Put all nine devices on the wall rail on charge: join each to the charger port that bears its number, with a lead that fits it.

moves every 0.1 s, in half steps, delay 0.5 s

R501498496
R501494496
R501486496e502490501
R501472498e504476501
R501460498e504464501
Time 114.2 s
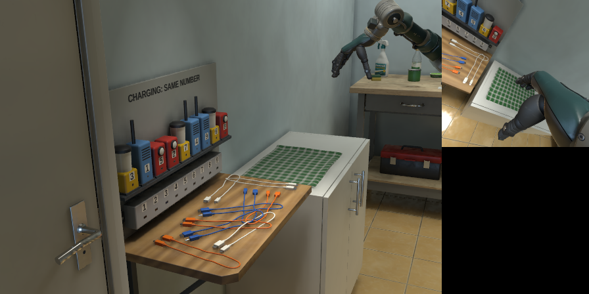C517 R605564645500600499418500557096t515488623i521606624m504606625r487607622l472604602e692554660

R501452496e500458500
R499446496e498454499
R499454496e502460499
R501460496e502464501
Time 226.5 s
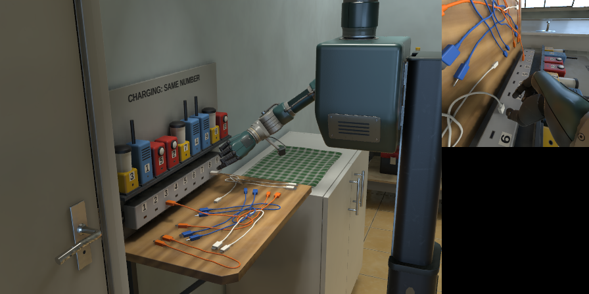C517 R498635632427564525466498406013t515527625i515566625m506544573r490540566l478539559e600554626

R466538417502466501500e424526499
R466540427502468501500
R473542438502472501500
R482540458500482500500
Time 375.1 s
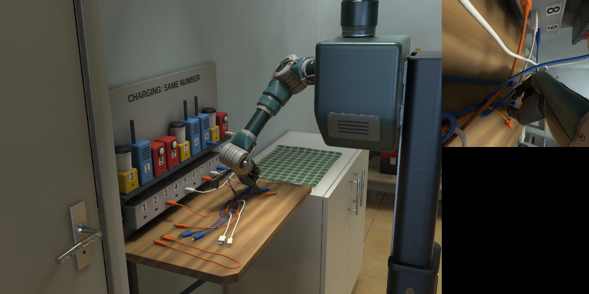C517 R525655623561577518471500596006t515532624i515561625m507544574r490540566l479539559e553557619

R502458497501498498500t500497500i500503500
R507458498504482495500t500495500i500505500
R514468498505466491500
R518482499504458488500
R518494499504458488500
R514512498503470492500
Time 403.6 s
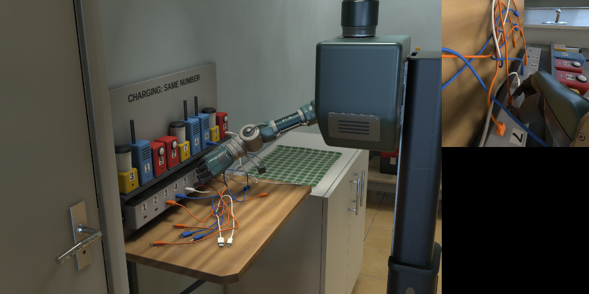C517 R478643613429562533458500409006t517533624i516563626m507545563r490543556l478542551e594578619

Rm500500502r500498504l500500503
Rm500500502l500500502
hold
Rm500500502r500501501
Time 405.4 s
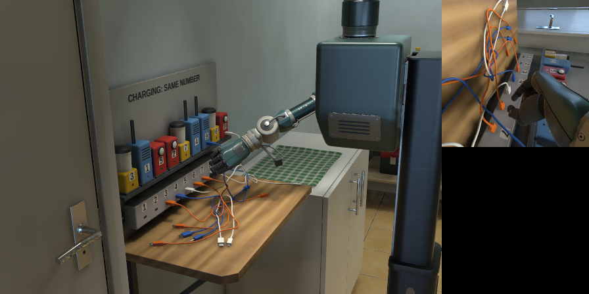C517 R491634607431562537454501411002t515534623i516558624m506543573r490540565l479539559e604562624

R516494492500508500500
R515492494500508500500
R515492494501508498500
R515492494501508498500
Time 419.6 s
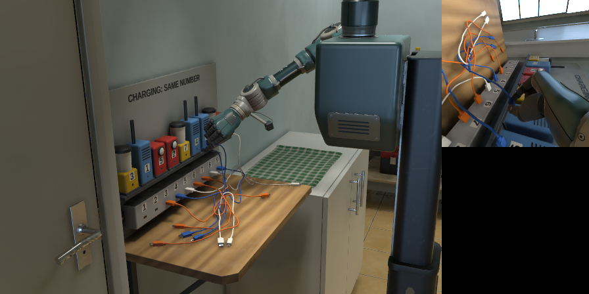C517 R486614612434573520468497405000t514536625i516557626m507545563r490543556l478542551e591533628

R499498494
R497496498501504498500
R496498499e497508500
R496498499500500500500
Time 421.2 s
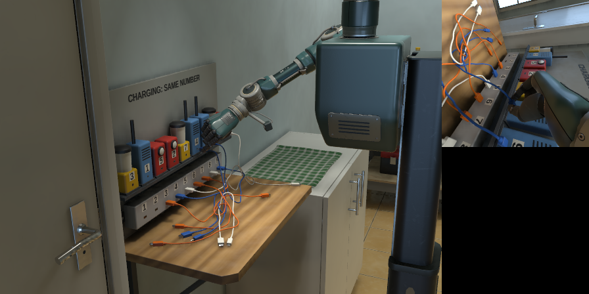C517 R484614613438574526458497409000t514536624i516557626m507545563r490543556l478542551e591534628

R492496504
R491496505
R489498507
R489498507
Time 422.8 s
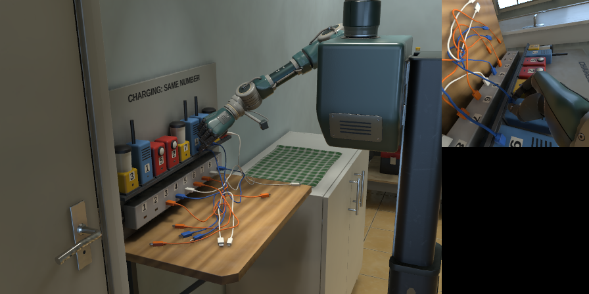C517 R481614614439575525459497409000t516538624i516557626m507545563r490543556l478542551e588535628

R501498498500502500500t501500500i500501500
Rt500499500
Rt500498499i499501499
Rt500498499i499501499
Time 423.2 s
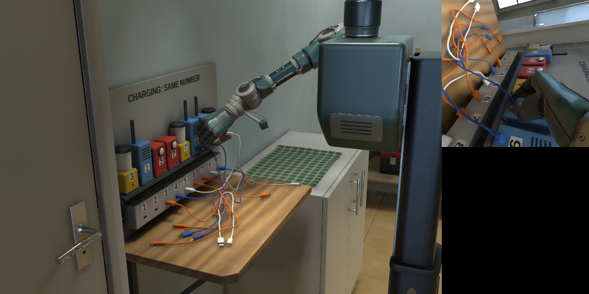C517 R481613614438575525458497409000t517539624i516558626m507545563r490543556l478542551e588535628

Rt500494500i499504499m500500502r500499501l500499501
Rt499494501i499505500r500499502
Ri500503500m500499507r500498506l501498505
Rm500499504r500499504l501499504
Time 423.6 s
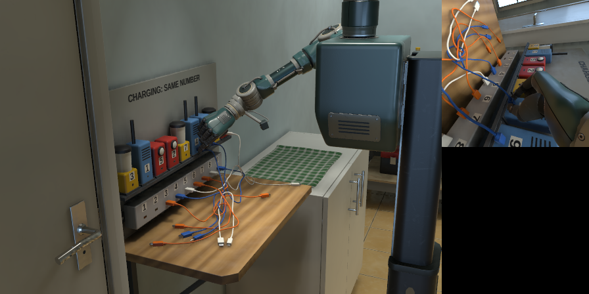C517 R481613614439574526458497410000t517537624i516560626m507545563r490543556l478542551e589534628

Rt499499500i500499500m499499507r500497504l501498504
Rm499500505r500499505l500500504
Rm500500505
Rm500500502r500501503
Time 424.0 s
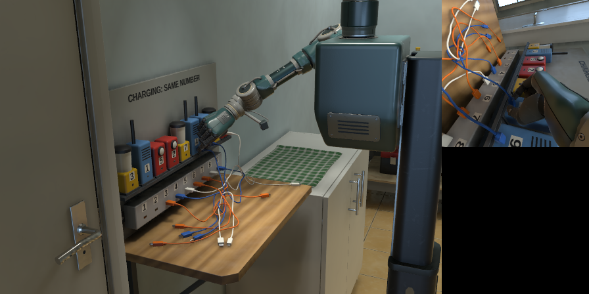C517 R481613615439574526457497410009t516531624i515565626m507545564r490542557l478541552e589534628

Rm500500501l501500501
Rm500500501r500500501
R507494495
R512486491
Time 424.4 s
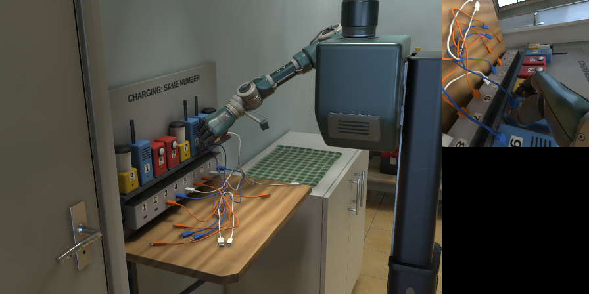C517 R481613615439574526457497410009t515530624i515565626m506543572r490539563l479539557e589534628

R520476488e527496498
R530470485e541498497
R549470477492506504500e569514493
R563474471482514506500e594532487
R562484473471526508500e593538482
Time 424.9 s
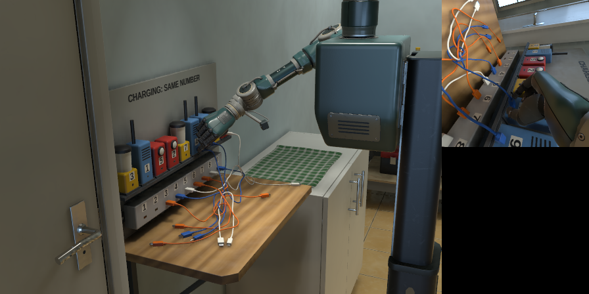C517 R482613614439574526457497410009t515530624i515564626m506543574r490540566l479539559e590534628

R550492478464538507500e579534481
R539496482462544506500
R534500486463544504500
R530502488468540502500
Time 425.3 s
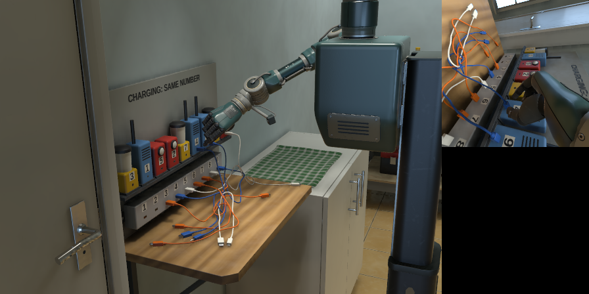C517 R488608612438574525456494410009t515530624i515564626m506543574r490540566l479539559e599534627

R526502490473536499500e532502485
R525502491474534497500e526498490
R528508494471540495500e524500489
R532514495467546494500
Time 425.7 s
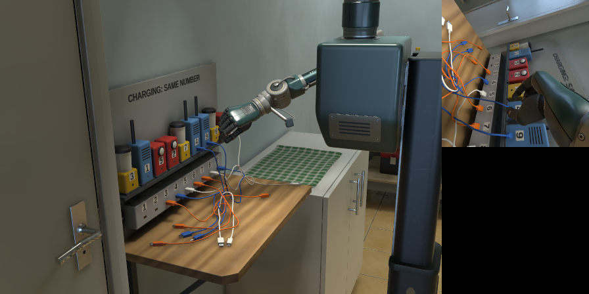C517 R500606608440577523436471429009t515530624i515564626m506543574r490540566l479539559e616541623

R532516495466548491500
R531520496469548488500
R528524499472550483500
R529528502475550480500
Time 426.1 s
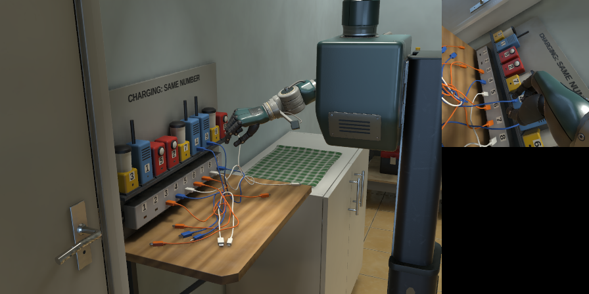C517 R506607606446582521420458458009t515530624i515564626m506543574r490540566l479539559e623542620

R527532501479550478500
R526536503483550474500e458502521
R519536505490548467500
R513538506497544462500
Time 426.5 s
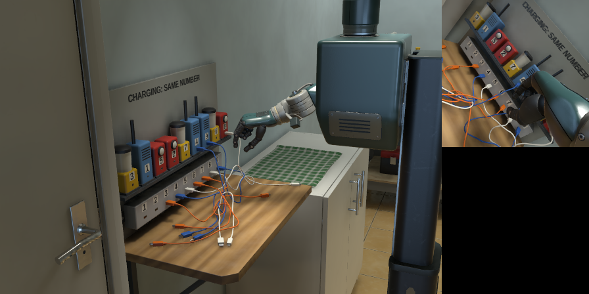C517 R513611606459589517409458500009t515530624i515564626m506543574r490540566l479539559e626542619

R509540507506540457500
R505542509513536454500
R501544508521532453500
R501548508527530453500e383568497
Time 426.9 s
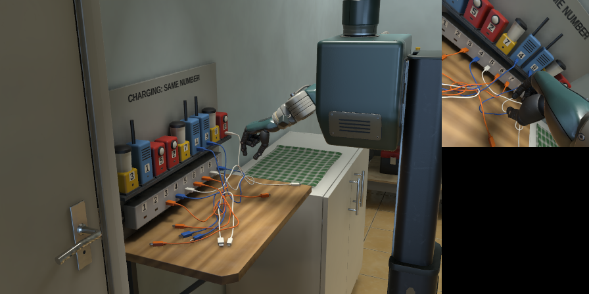C517 R520619607480597513412476540009t515530624i515564626m506543574r490540566l479539559e620542622

R502550507530530455500e394582486
R509558507532530456500e383566474
R501554508534528463500e382550466
R500552510531524471500e409548464
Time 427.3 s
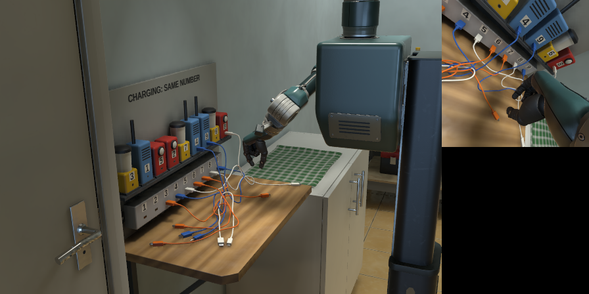C517 R524628609514598517425499566009t515530624i515564626m506543574r490540566l479539559e595540628

R501544508522516482500e441536471
R503534505512508491500
R503518502505504497500
hold
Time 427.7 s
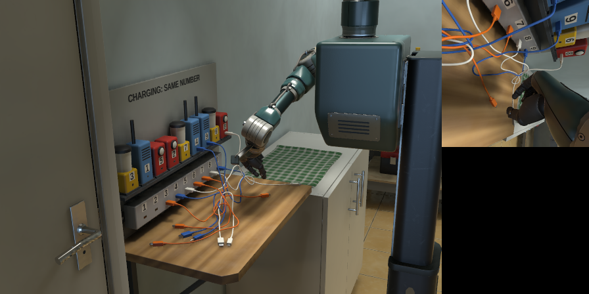C517 R527640612553580530445505583009t515530624i515564626m506543574r490540566l479539559e563555623

hold
hold
hold
R505506497494494508500
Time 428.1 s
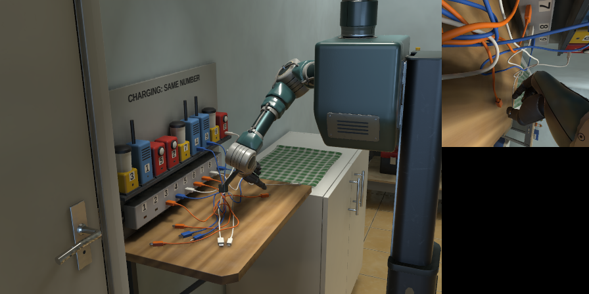C517 R528648614566568533455500589009t515530624i515564626m506543574r490540566l479539559e555562618

R511516496489490517500
R512522497492492514500
R507524498
R501522498
R500516497
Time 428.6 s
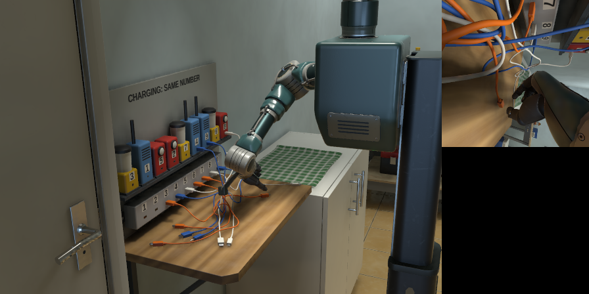C517 R528648614565568533455500589009t515530624i515564626m506543574r490540566l479539559e554562618

hold
hold
Rt500502500i501496500
Rt500505500i501494500
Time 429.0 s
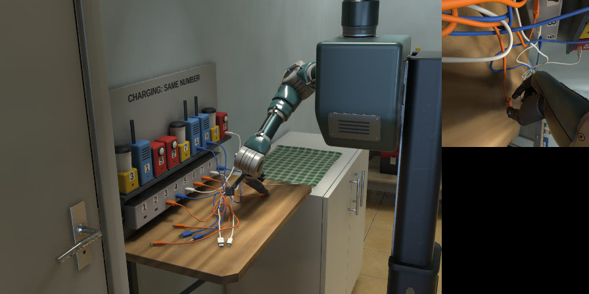C517 R529654614558574533450501587009t515530624i515564626m506543574r490540566l479539559e559562620

Ri501494500
Rt500504500i501493499
Rt500504500i501492499
Rt500504500
Rt501508497i502490497m500500499r500500499
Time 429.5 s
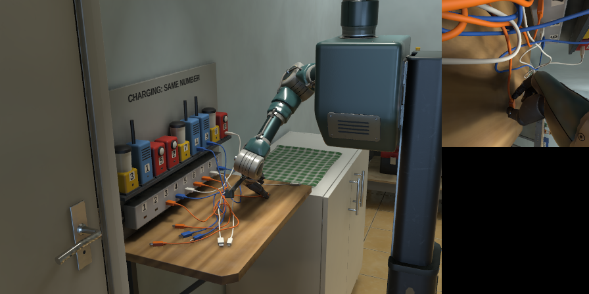C517 R529655614558574533450501587009t515530624i515564626m507543574r490540566l479539559e559564620

Rt502518493i504482492m500500497r500500497l500500498
Rt503525489i505474488
Ri504475488m500500497r500500497l501500497
Ri504474488m500500497r500500497
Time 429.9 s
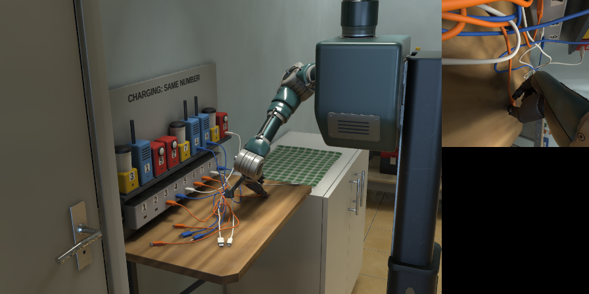C517 R529655614558574533450501587002t515535625i516559626m506543574r490540566l479539559e559564620

Rm500500497r500500497l501500498
Rm500500497r500500497l500500498
R502498497
R501486498m500500497r500500497l500500498
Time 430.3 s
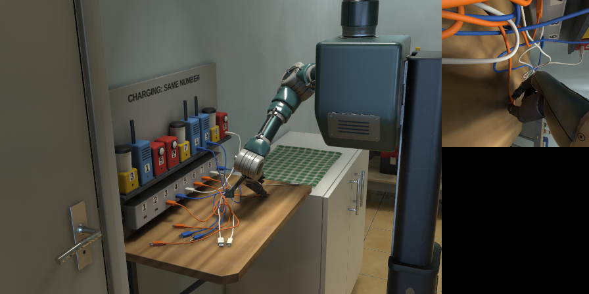C517 R529655614558574533451500587000t515537624i517558626m507543572r490540564l479539558e559563620

R500472497t503520492i504478490m500500497l500501498
R500452490496498505500t502513496i503485495m500500497r500501498l500501498
R499438482489492511500t502510497i502488496m500500497l500501498e534456522
R497430478481480518500m500501498r499501499
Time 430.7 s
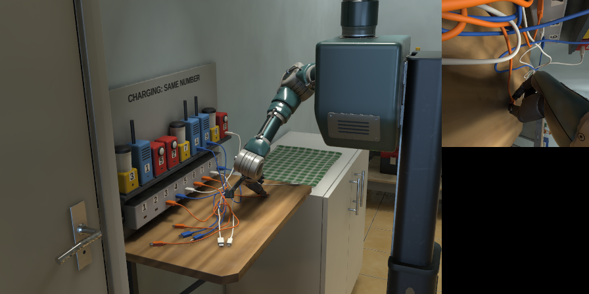C517 R529655614558574533450501587000t515537624i516558626m507544569r490540561l479539555e559564620

R495432473474468520500t502513495i501485494r499501499l500501499
R492438471471460523500t502512496i501486495m500501499
R489448471473456525500t503515495i503484494r500502499
R484454472479454524500t503518494i503482493l500501500
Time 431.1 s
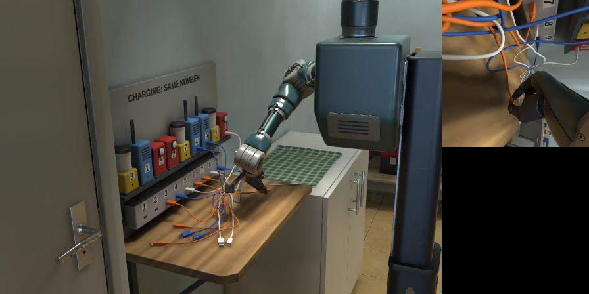C517 R529648613556577532449502586000t515537624i517558626m507544565r490540558l479540552e563558623

R478456473485454526500t503520492i504480491
R472460471489452527500t503522491i504477490
R471464472493450525500t503524490i504475488e570484492
R470466474500448523500i501475488
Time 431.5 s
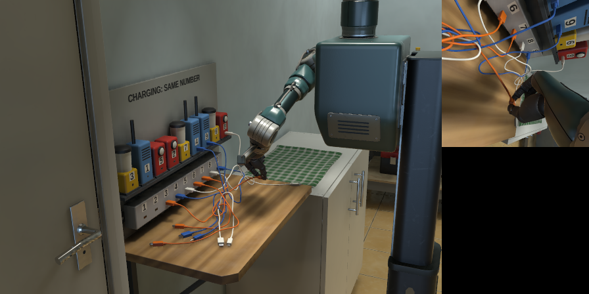C517 R527636608539588527432507573000t515536624i516557626m507545563r490541557l478541551e577549627

R467470474504446524500t505524490
R466476476508448522500
R468478480511448519500
R468480482516448515500
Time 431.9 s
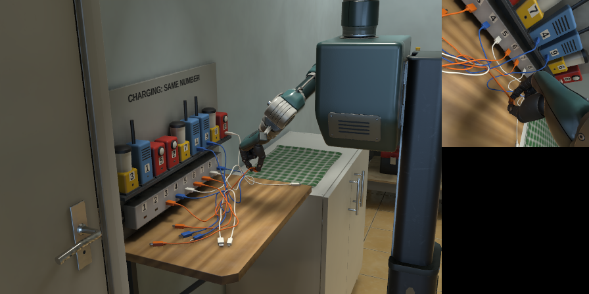C517 R522627602512596524410500544000t515537624i520557626m507545563r490543556l478542551e596545628

R468482482520448516500
R468488485522450515500
R470490487523452513500
R470492489526452513500
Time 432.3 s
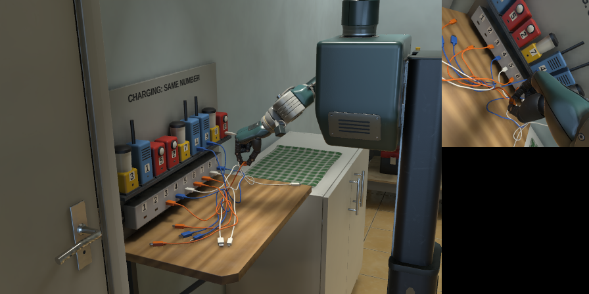C517 R513620597487595527401484507000t515536624i516557625m507545562r490543556l478542551e606543626

R471494492527452511500
R468496495528452509500
R466496498529452508500
R462498500531454506500
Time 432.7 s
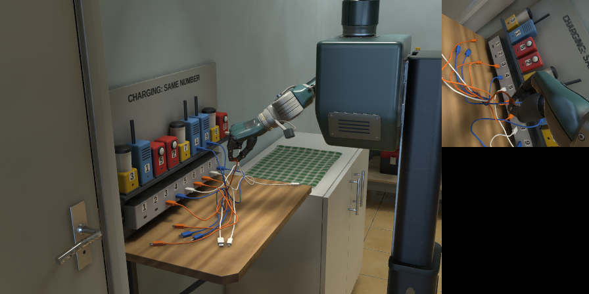C517 R506616594466589530409476467000t515536624i516557625m507545562r490543556l478542551e608542626

R455498503531458506500
R444498507529468505500t504521491i504479491
R437498512523478503500t503514495i503486495r500501499
R446498511516488502500t502511496i502489496
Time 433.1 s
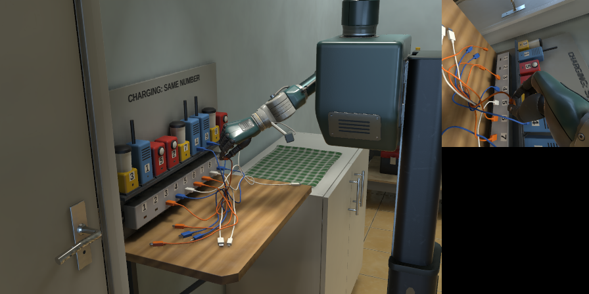C517 R498615593448579531429480432000t515536624i516557625m507545562r490543556l478542551e604541626

R463498509509496502500
R483498502504500501500
hold
hold
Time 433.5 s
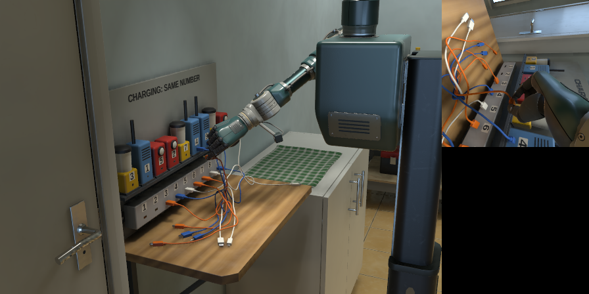C517 R487614594435570530454496411000t516536624i516557625m507545562r490543556l478542551e591536628

hold
hold
hold
hold
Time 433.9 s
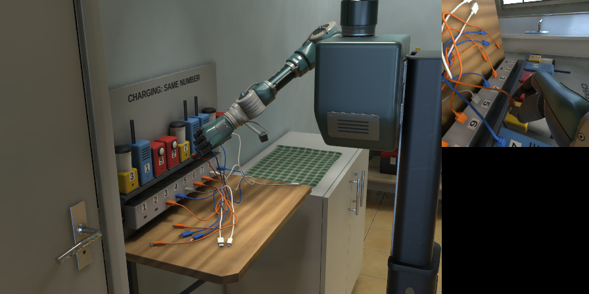C517 R478614596432567532460502409000t516536624i516558626m507545562r490544556l478542551e582534628

hold
hold
hold
hold
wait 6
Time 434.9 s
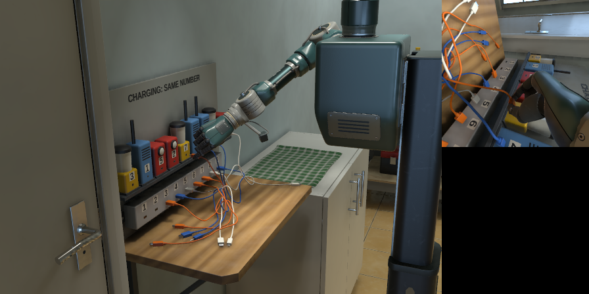C517 R478614596432566532459503409000t516536624i516558626m507545562r490544556l478542551e582534628

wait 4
R493498499498500493500
R488498503496500489500
R488496503t502512496i502487495
R494498501t502511497i502488496
R499498502
R498498499
R497498498t501512496
R496498499
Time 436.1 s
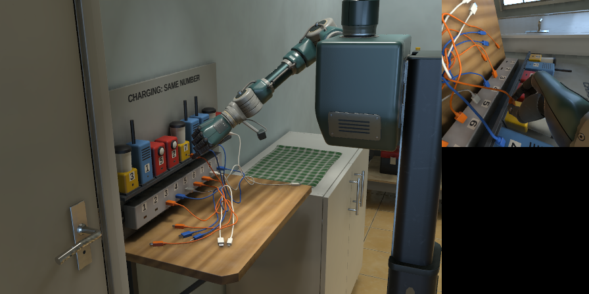C517 R477614597435570531460503409000t516536624i516558626m507545562r490544556l478542551e578530627

R494498501
R494500501t501513496i502487495
R494500501t501515495i502484494
Rt501518494i502482493
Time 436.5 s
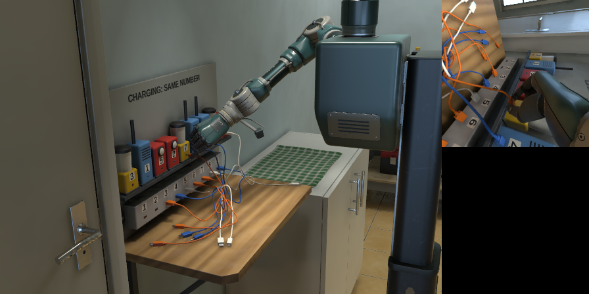C517 R476614598436570530460503409001t516536624i516558626m507545562r490544556l478542551e577529627

Rt501520492i503480491
Rt501522491i504478490
Rt502524490i505475489
hold
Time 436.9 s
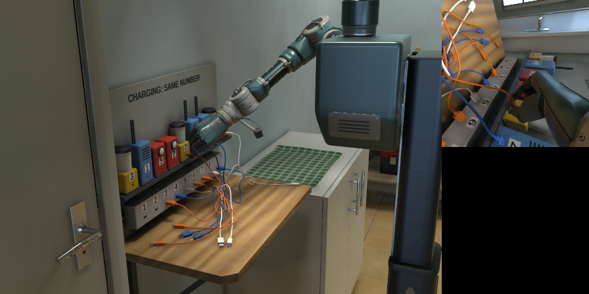C517 R475614598436570530460503409000t517536624i517558626m507545562r490544556l478542551e576529627

hold
hold
hold
hold
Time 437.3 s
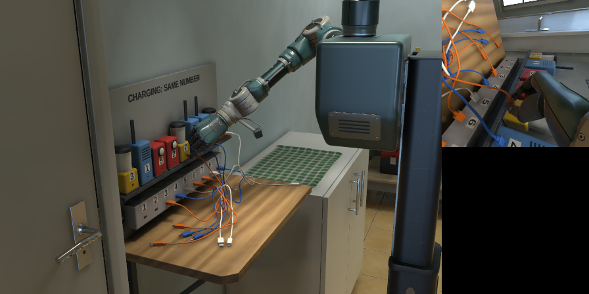C517 R475614598436570530460503409000t517536624i518557626m507545562r490544556l478542551e576529627

hold
R497496500497498495500
R496494505495496491500t503533483i507467481
R493494505498498493500t504536481i508465479
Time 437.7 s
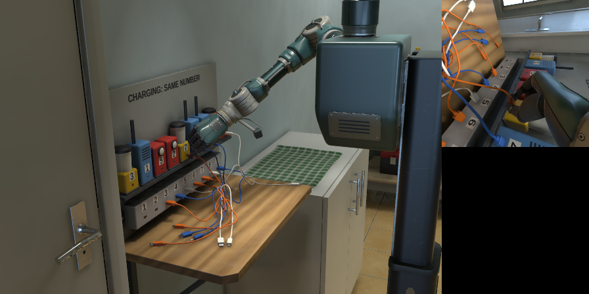C517 R475614598436570530460503409000t517536624i516557626m507545562r490544556l478542551e576529627

R492496507i508464479
R491498508t503535481
R489498511
R487498513
R487498513
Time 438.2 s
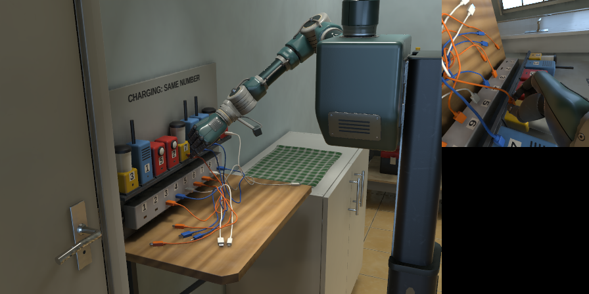C517 R475614598438573527461502408000t517537624i516557626m507545562r490544556l478542551e574526626

R484498513
R480498515
R479500517
R482500514t501534482i508463478
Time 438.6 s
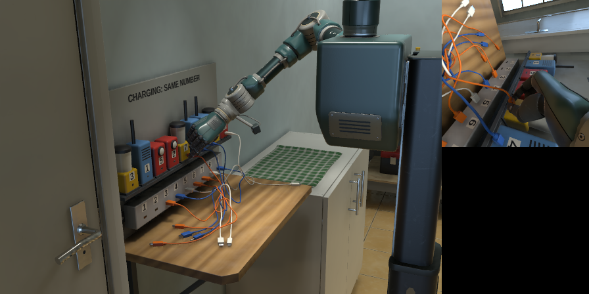C517 R474614599439574527462502408000t517538624i516557626m507545562r490544556l478542551e572525626

hold
hold
R493498505t502534482
R503498500t501526487i506470485
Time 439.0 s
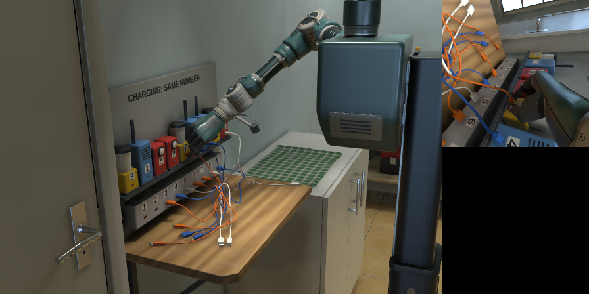C517 R473613599439574526462502407000t518538623i516558626m507545562r490544556l478542551e571525625

R503500500t500509497i502489497
R501498498t500499500i500501500
Ri500501500
Rt500499500i499501500
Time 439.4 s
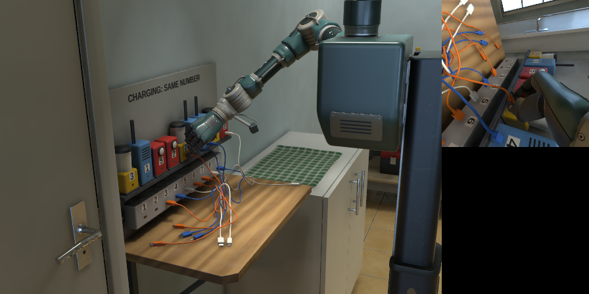C517 R473613599439575526462501407000t519539623i516558626m507545562r490544556l478542551e571525625

Rt500498500i500501500
Rt499495500i499504499m500500502r500499501l500499501
Rt498494500r500497503l500500503
Rt497496501m500499507r500499505l500499504
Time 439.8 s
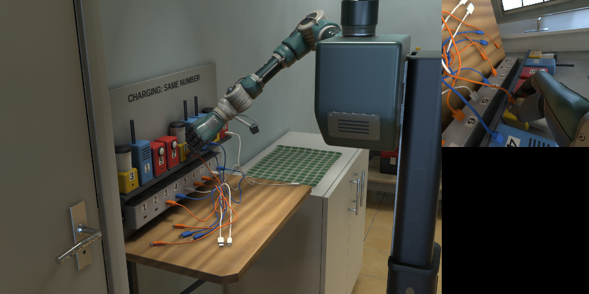C517 R473613599439574527462502408000t519537624i516560626m507545562r490544556l478542551e572525626

Ri500501500m500499504r500497505l501498506
Rt498499501i500499500m499499507r500499506
Rm499500505r500499505l500500502
Rm500500505l500500502
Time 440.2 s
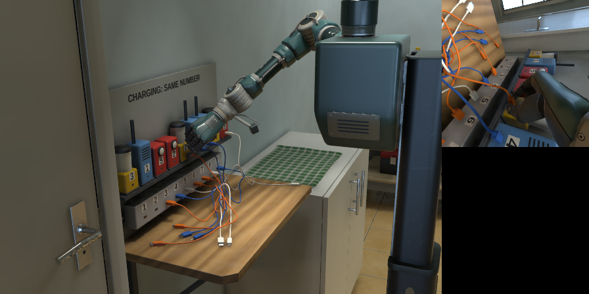C517 R473613600439574528461502408004t519535624i516562626m507545563r490543556l478542551e572525626

Rr500500502
hold
R502498497l501499501
R507494495
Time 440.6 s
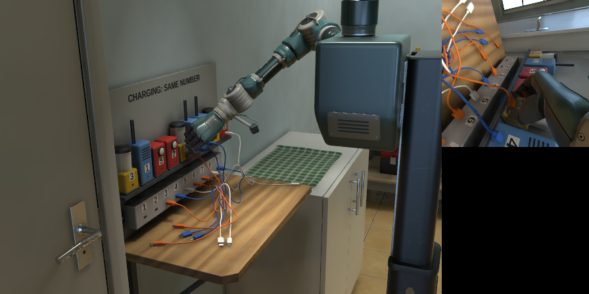C517 R473613600439574528461502408009t516530625i515565626m507544569r490540562l478540557e572525626

R512488494
R520476490
R525470481500498500500e524480499
R524470460502494501500e521486499
R517480437503490502500e506494499
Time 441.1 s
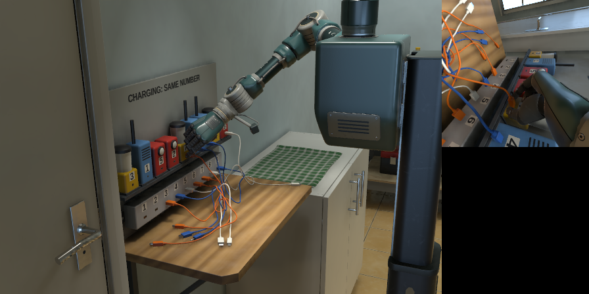C517 R473613600439574528461502408009t515530625i515564625m507543574r490540566l478539559e572525626

R499504418502486504500
R481528408501484506500
R470546408502482507500
R467552413501482508500
